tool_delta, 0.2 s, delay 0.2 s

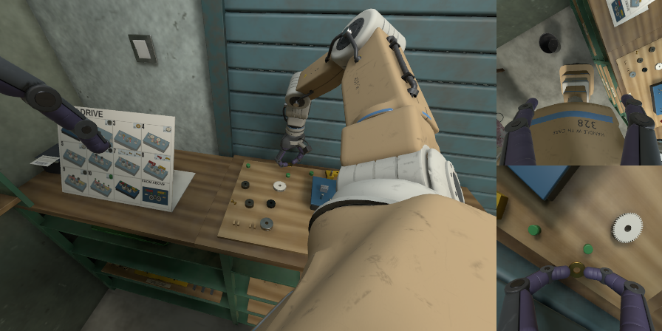R 154 501 590, 0 100 1, -91 0 -42, 18, tips 0 -21 130, 0 14 131. L -188 105 101, 0 100 0, 58 0 81, 126, tips 0 75 146, 0 -74 147. Base. Head -54 40. Camera 542, 0 65 76, 100 0 0

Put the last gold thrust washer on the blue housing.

R592460467499500480485t500503499i500495498 L499500500500500500500 B500500500 E500500
